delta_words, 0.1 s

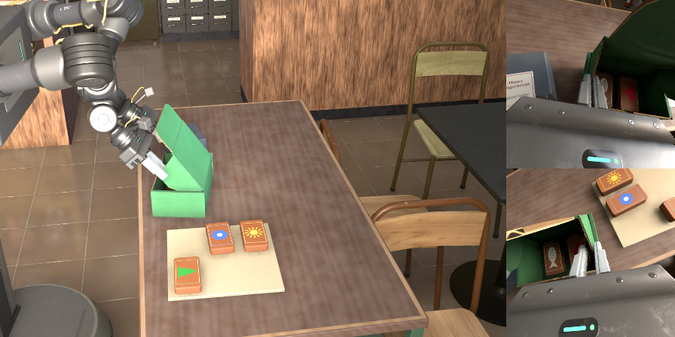R -230 832 1407, 68 73 -4, -7 1 -100, 14. L -226 838 1599, 82 57 -4, -5 -1 -100, 2. Base. Camera 1824, 0 50 86, 100 0 0

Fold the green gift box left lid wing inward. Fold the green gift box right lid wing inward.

R left 1 up 1 tipaway 0 close 1 L down 1 tipaway 0 open 1 B500500500
